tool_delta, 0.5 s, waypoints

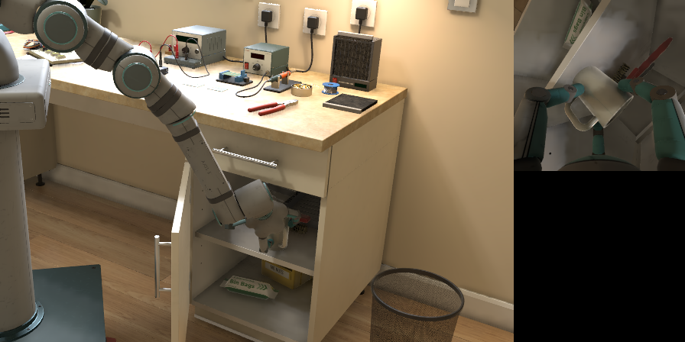R 91 856 1676, 22 66 72, 20 -75 62, 76, tips 0 -41 178, 45 22 178, -46 24 179. Camera 1267, 2 37 93, 100 -5 0

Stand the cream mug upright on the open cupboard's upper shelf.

R498499501500500500482t500507497i481493495m519492495
